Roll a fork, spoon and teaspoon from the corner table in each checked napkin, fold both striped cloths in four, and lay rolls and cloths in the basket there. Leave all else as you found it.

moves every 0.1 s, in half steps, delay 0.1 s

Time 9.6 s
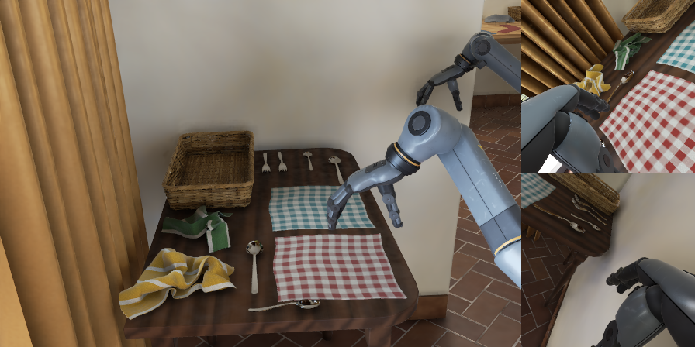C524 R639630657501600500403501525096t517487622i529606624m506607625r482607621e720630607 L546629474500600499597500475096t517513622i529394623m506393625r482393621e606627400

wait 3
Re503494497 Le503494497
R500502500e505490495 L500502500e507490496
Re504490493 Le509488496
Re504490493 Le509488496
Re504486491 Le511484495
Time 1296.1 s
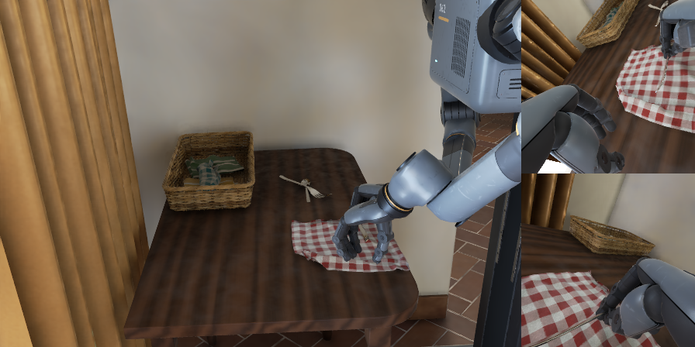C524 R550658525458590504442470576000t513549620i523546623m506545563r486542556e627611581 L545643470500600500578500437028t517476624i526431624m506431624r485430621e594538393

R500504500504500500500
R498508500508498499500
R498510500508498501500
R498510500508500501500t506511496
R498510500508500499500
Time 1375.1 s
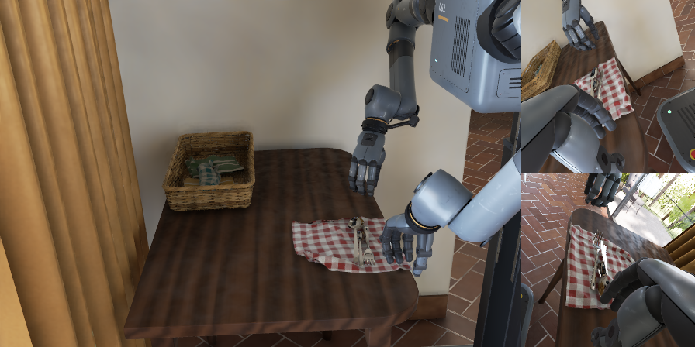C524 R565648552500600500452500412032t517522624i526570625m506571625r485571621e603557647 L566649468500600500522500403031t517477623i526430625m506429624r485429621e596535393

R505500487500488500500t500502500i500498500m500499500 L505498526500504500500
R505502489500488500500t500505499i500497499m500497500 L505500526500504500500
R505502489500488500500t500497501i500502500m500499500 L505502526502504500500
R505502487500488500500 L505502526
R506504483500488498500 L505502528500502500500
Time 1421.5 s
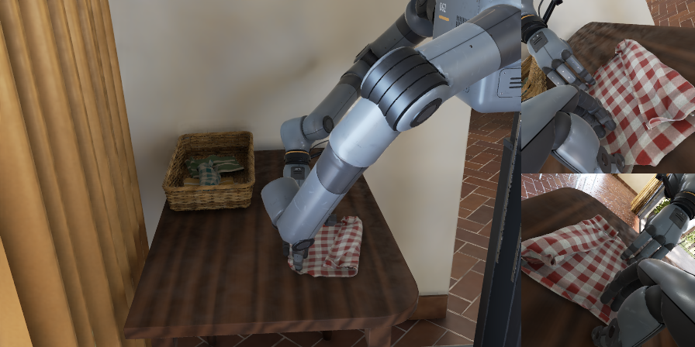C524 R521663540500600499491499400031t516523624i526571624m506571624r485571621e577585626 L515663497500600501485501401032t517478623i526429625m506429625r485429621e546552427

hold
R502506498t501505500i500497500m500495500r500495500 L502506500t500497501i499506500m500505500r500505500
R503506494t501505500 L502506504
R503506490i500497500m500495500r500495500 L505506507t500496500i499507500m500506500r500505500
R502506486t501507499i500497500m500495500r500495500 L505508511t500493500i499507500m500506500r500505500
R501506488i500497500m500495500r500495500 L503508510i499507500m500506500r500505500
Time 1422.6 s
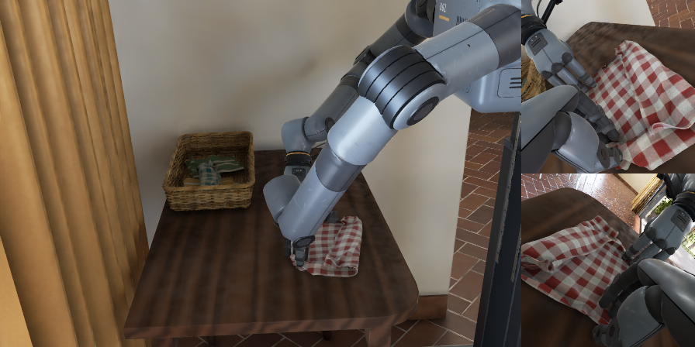C524 R522663538500600499491499400019t516526624i525563624m506558625r486558621e577586625 L516663499500600500485500401008t517469624i524446625m506443624r486442621e545552428

Rt501509499i500496500m500495500r501494500 Lt500494500i500505499m500505500r500505500
R500506496t501508499i500496500m500495500r501494499 Lt500492500m500506500r500505500
Rt501507500i500496501m500495500 Lt501492499m500506499r500505500
R500504496t501507500i500496500m500495500 Lt502487496i499507497m500503498r500505500
R500504498t500508500i499495500r500499500 L500506500t503477491i499512495m500507496
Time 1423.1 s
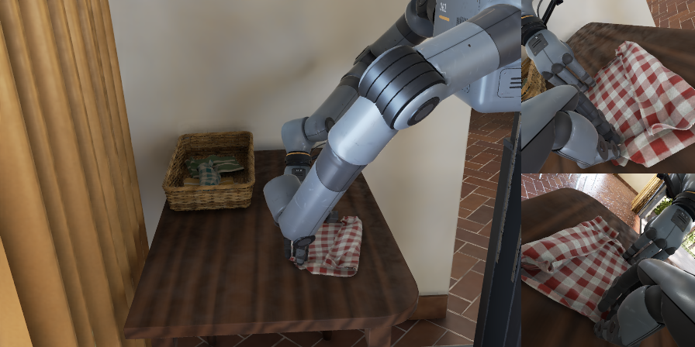C524 R522663538500600499491499400007t516531624i524558625m506550625r487549621e577586625 L516663499500600501485501401000t516464625i524451625m506450625r487449621e545552427

R500502498t500509499i499494500 L500504502t504469486i499517492m500509495
Rt500510499i499494500 Lt505471487
Rt501510499i499494499
Rt501510499
Rt501511496i500495498m500497498
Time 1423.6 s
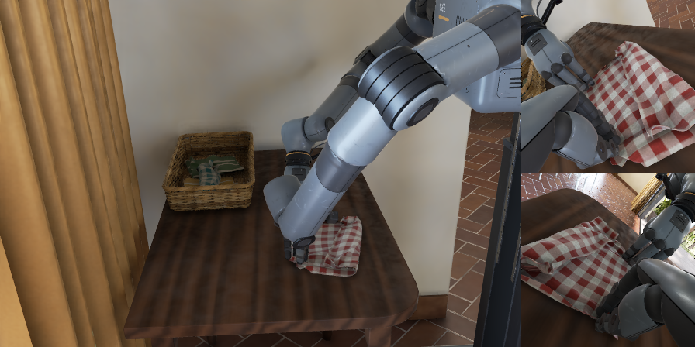C524 R522663538500600499491499400000t516537625i524551625m506549626r487548621e577586625 L516663500500600501485501401000t515461624i523453624m506450625r487453621e545552427

Rt502522492i499490496m500494496
Rt504530487i499485493m500492495
Rt505529487i499485493
Rm500492496
hold
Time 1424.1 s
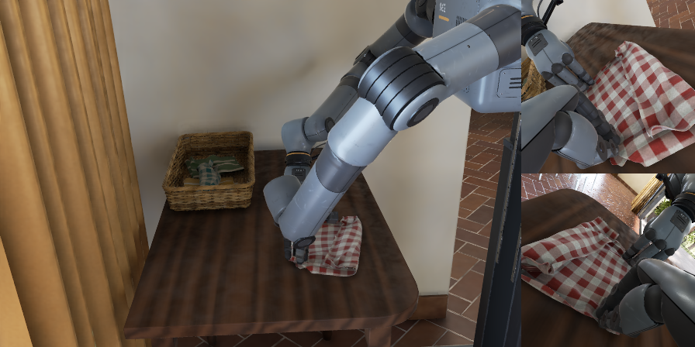C524 R522663538500600499491499400000t515542624i524548624m506548625r487548621e577586625 L516663500500600501485501401000t515461624i523453624m506450625r487453621e546552427

R500500500 L500500498
R500496500 L500498498
R500494500 L500494500
R500492498 L500492500
R500492500 L500492500
R500490500 L500490500
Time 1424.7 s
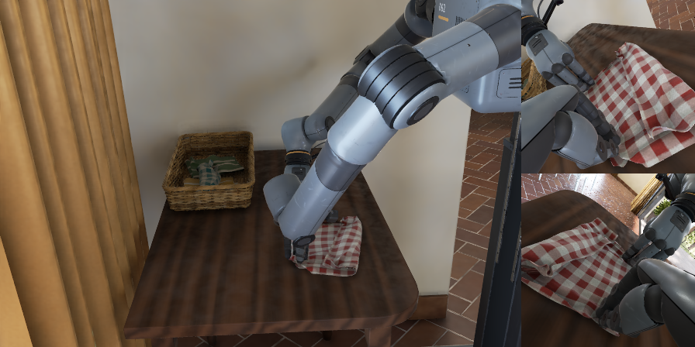C524 R522662538500600499491499400000t515543624i524548624m506548625r487548621e577586625 L516662499500600501485501401000t515461624i523453624m506450625r487453621e546551427

R502490500 L500490500
R502490502 L502490498
R504488504t502500500i500503501m500503500r500504500 L504488498
R504486504 L506486497
R504490504i500502500m500502499 L506490497
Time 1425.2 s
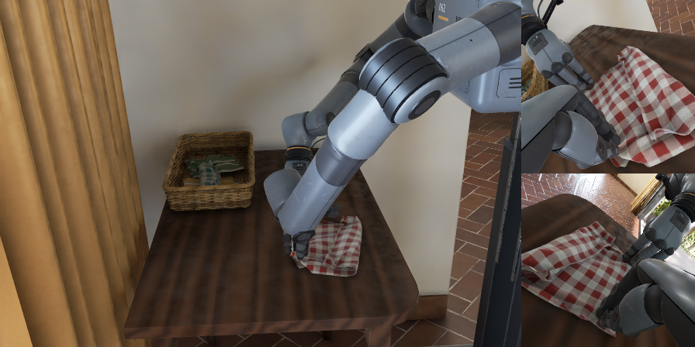C524 R522659538500600499491499400000t515541624i524550625m506550625r487550621e578584627 L516659499500600501485501401000t515461624i523453624m506450625r487453621e546548426

L502496498
Rt501503499i500499499
Rt502504499i500498499m500499500
Rt501503499m500499500
hold
Rt501502499i500499500
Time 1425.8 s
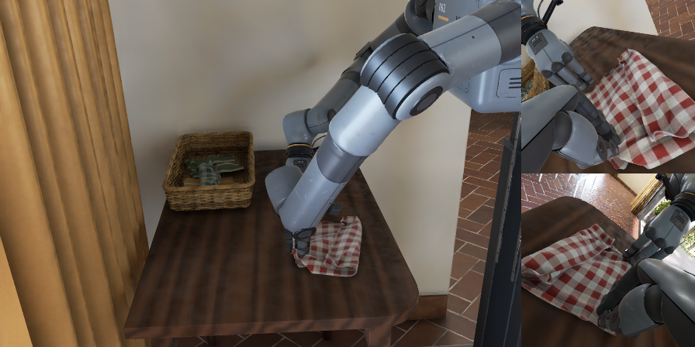C524 R523658538500600499491499400000t516542624i524552625m506551625r487552621e578584627 L517658499500600501485501401000t515461624i523453624m506450625r487453621e546548425

hold
hold
Rt501503499
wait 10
Rt501502499
hold
Rt501503499
Ri500499499
hold
hold
R498500496
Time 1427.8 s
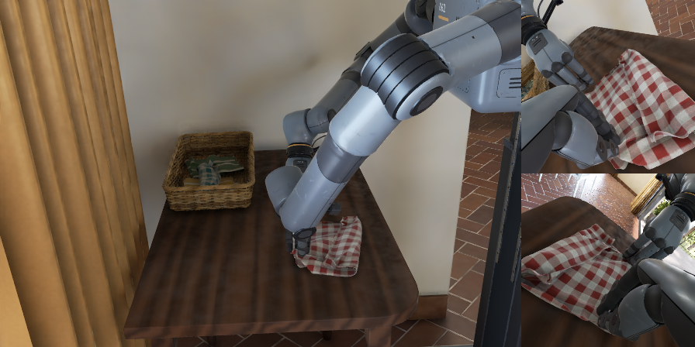C524 R523658538500600499491499400000t516542623i524552624m506551625r487552621e578584627 L517658499500600501485501401000t515461624i523453624m506450625r487453621e546548425

R497500492t500496500i500505501m500506500r499506501
R497500492t500485501i501513502m500513501r499511500
R497500492t500480500i502520500m500518501r498521501
R497500492t500483500i502516500m500512500r499515500
R497500492m500510499r499509500
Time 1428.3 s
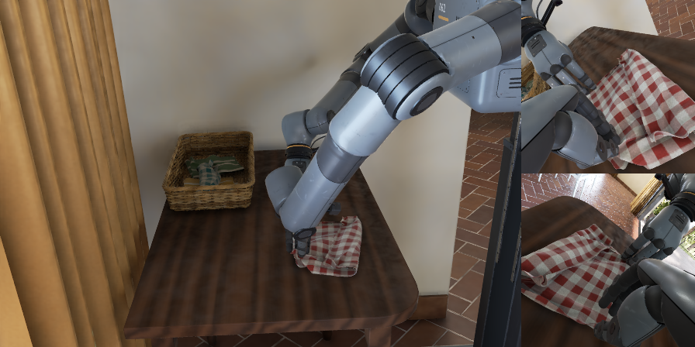C524 R522658536500600499491499400024t516526624i525568625m506566625r486568622e577584626 L517658499500600501485501401000t515461624i523453624m506450625r487453621e546548425

R495500494i500503500
R495500494t501499500
R497502492
R497502490t501501500i500500499
R497500492
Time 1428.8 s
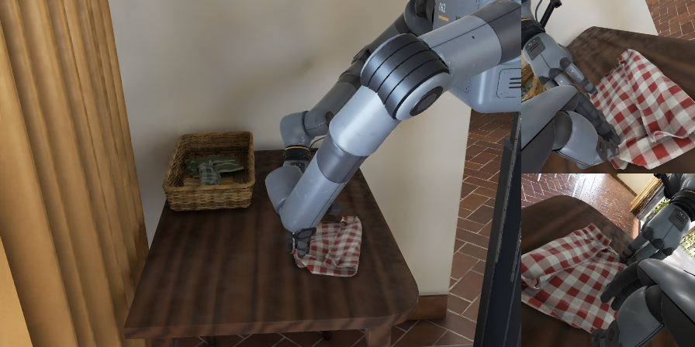C524 R521659534500600499491499400036t517520624i526573625m506573624r485572621e575586624 L517658499500600501485501401000t515461624i523453624m506450625r487453621e546548425

R497500492
R497500492
R495500494
R498500496
hold
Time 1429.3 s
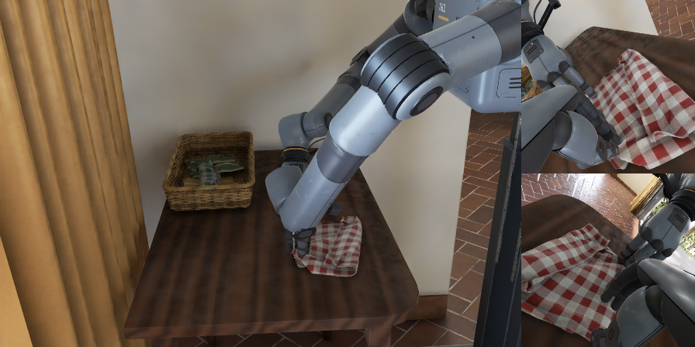C524 R520659533500600499491499400035t517521623i526573624m506573624r485572621e574586623 L517658499500600501485501401000t515461624i523453624m506450625r487453621e546548425

hold
hold
R500510500
R500520500
R500520500
R500516502
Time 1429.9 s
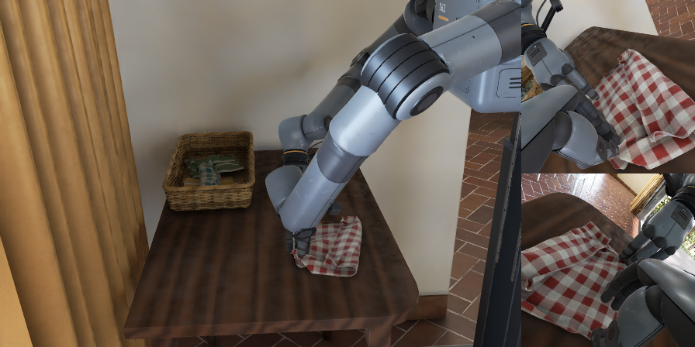C524 R520661532500600499491499400035t517521623i526573624m506573624r485572621e574587622 L517658499500600501485501401000t515461624i523453624m506450625r487453621e546548425

R500514500
R500510500
R500506500
R500508500
hold
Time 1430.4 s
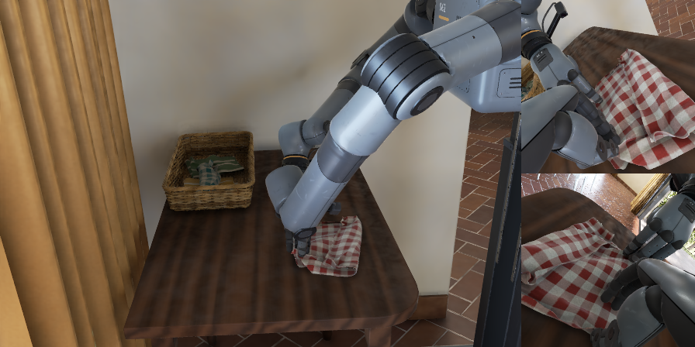C524 R520663533500600499491499400036t517521623i526573624m506573624r485572621e574588621 L517658499500600501485501401000t515461624i523453624m506450625r487453621e546548425

hold
R500494502t499500500
R502482502
R500478500
R500482498
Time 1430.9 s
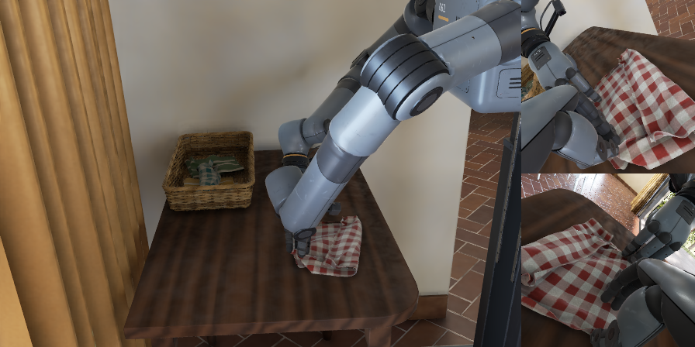C524 R520662533500600499491499400036t517521623i526573624m506573624r485572621e574587622 L517658499500600501485501401000t515461624i523453624m506450625r487453621e546548425

R497490490
R496498480
R496510484
R499518492
R500518498
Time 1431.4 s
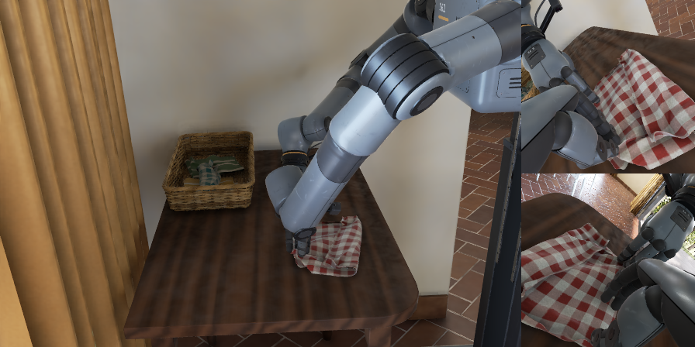C524 R519660530500600499491499400036t516521623i526573624m506573624r485573621e573588620 L517658499500600501485501401000t515461624i523453624m506450625r487453621e546548425

R500516500
R500512500
R502508500
hold
Rt501501500
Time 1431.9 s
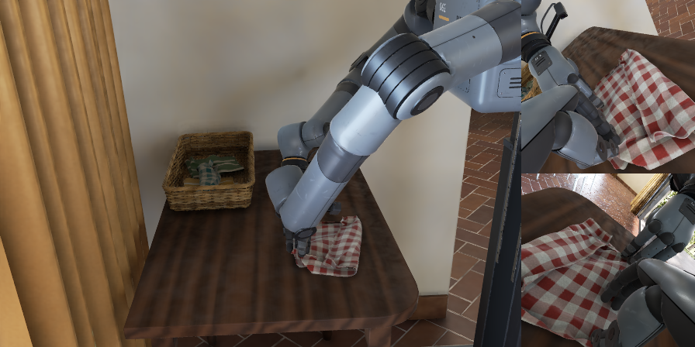C524 R519663529499600499491499400036t516520623i526573624m506573624r485573621e573589619 L517658499500600501485501401000t515461624i523453624m506450625r487453621e546548425

hold
hold
R502508498t501505500i500496500m500495500r501494500 L498500504
R501508494 L499500506
R503508494i500496500m500495500r501494500 L499500506
R503508494i500496500m500495500r501494500 L499500506
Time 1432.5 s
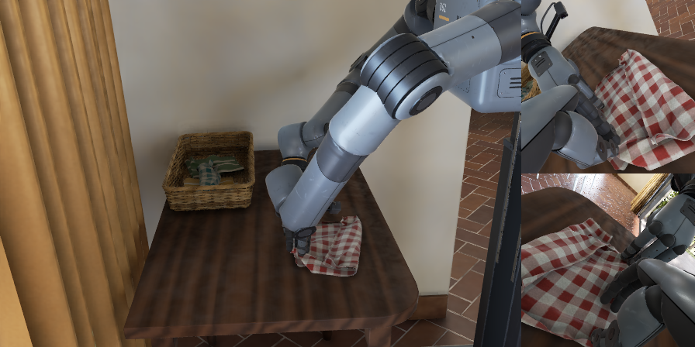C524 R519663529499600499491499400032t516521623i526570624m506569624r486567621e573589618 L517658500500600501485501401000t515461624i523453624m506450625r487453621e546548426

Rt500505500i500496500m500495500r501494500
R502508496i500496500m500495500r501494499 L500500504
Rt501506500i500496500m500495500r501494499 L500500502
Rt501507500i500496500m500495500r501494500
R502508500t501508500i500496500m500495500
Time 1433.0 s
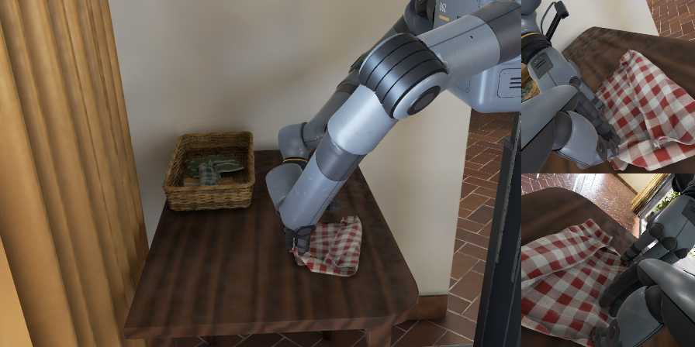C524 R519663528499600499491499400024t516522624i525564624m506561624r486558621e573590618 L517658501500600501485501401000t515461624i523453624m506450625r487453621e545548426

Rt501508499i500496500m500495500r500495500
R502508500t501509499i500496500m500495500r501494500
Rt501509499i500496500m500495500r500494500
Rt501507500i500496500m500495500r500495500
R502506500t501507500i500496500m500495500
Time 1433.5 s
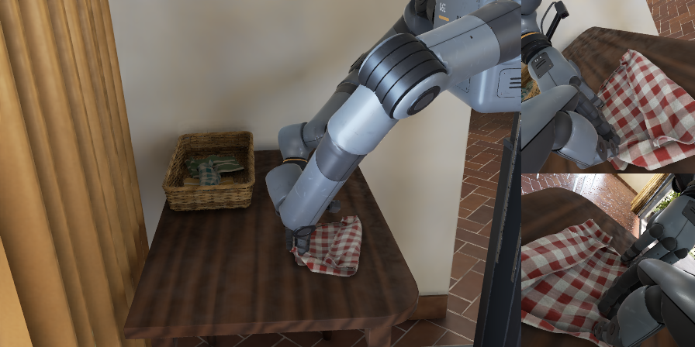C524 R519663528499600499491499400009t516530624i524557625m506553625r487550621e573590618 L517658501500600501485501401000t515461624i523453624m506450625r487453621e545548426

Rt501507500i500495500m500495500 L498498500
Rt501508500i500495500
R502504500t501508500i500495500
Rt500509499i500495499 L500500500
Rt500510499
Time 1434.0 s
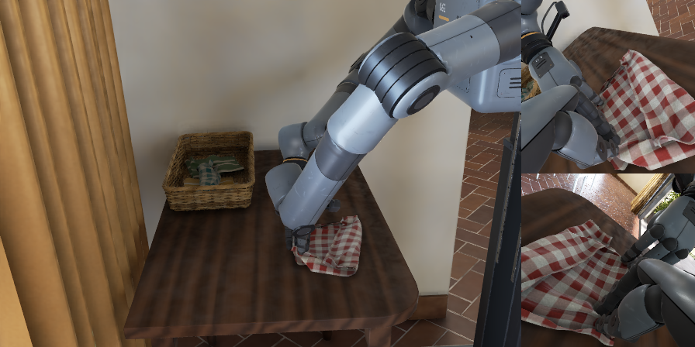C524 R519663528500600499491499400000t516536625i524551625m506549625r487547621e573590618 L517657501500600501485501401000t515461624i523453624m506450625r487453621e545548426

Rt501510497m500497498
Rt502520493i499490497m500494497
Rt504529488i499484494m500491495
Rt504532486i499483493m500490495
hold
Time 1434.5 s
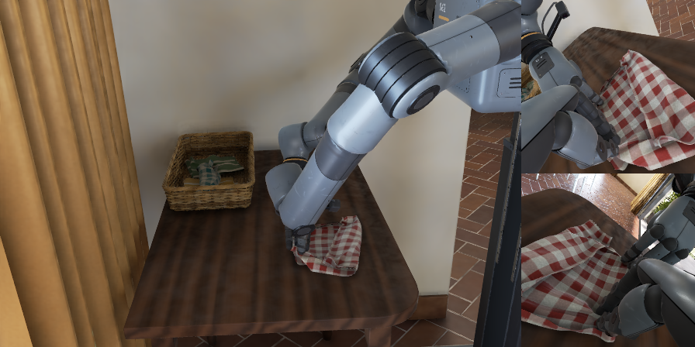C524 R519663528500600499491499400000t516538625i524550625m506550626r487547621e573590618 L517657501500600501485501401000t515461624i523453624m506450625r487453621e545548426

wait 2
R500500502 L500498498
R500496502 L502498496
R500492500 L503498494
R500488500 L503498494
R502486502 L502498496
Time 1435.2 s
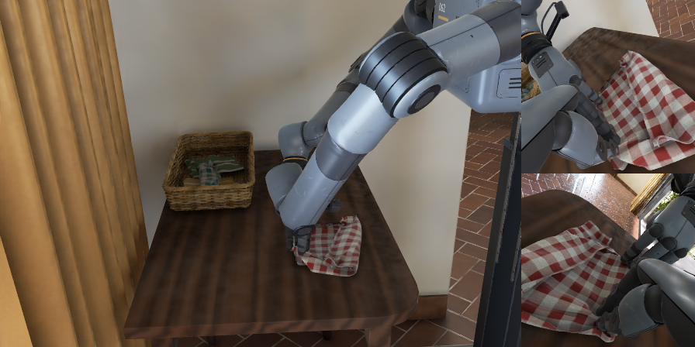C524 R519662528500600499491499400000t516538625i524549624m506550626r487547621e573589618 L517657500500600501485501401000t515461624i523453624m506450625r487453621e546547426

R502484502 L502498496
R504482502 L502498496
R506480503 L502498496
R506488503 L502498496
R502496502
